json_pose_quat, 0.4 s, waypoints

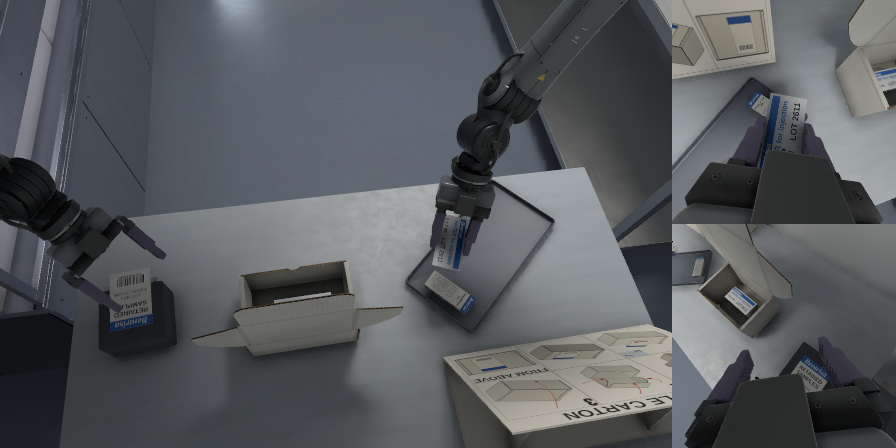R 459 -143 1063, 27 58 -77, 91 -41 0, 94. L 292 381 969, 61 -9 -79, -14 -99 0, 51. Base. Camera 691 207 1792, -45 -5 -89, -12 99 0
{"right": {"position": [0.459, -0.143, 1.063], "rotation": [0.184, -0.789, -0.510, -0.289], "gripper": 0.094}, "left": {"position": [0.292, 0.381, 0.969], "rotation": [0.023, 0.943, -0.068, 0.325], "gripper": 0.051}, "base": [0.000, 0.000, 0.000]}

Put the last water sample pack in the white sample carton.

{"right": {"rotation": [0.183, -0.789, -0.510, -0.289]}, "left": {"position": [0.349, 0.310, 0.979], "rotation": [0.103, 0.898, -0.296, 0.307], "gripper": 0.045}}
